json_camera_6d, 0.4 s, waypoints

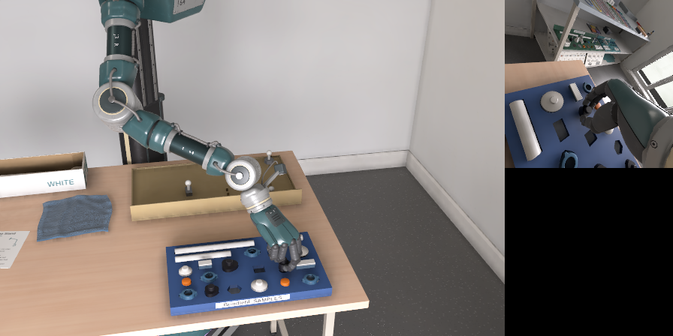R 70 209 1279, 2 86 50, 72 34 -61, 18, tips 15 30 124, 24 63 125, 6 62 125, -10 43 56, -22 42 51. Base. Camera 1600, 0 -87 -49
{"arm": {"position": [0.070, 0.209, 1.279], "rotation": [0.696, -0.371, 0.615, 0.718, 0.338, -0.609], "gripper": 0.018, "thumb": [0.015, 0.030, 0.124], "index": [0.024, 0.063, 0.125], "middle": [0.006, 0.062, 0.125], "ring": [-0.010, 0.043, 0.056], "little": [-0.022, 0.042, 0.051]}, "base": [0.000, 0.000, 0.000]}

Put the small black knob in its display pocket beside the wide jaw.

{"arm": {"position": [0.070, 0.212, 1.279], "rotation": [0.697, -0.372, 0.613, 0.717, 0.338, -0.609], "gripper": 0.003, "thumb": [0.014, 0.041, 0.121], "index": [0.023, 0.058, 0.124], "middle": [0.006, 0.057, 0.124], "ring": [-0.010, 0.043, 0.056], "little": [-0.022, 0.042, 0.051]}, "base": [0.000, 0.000, 0.000]}
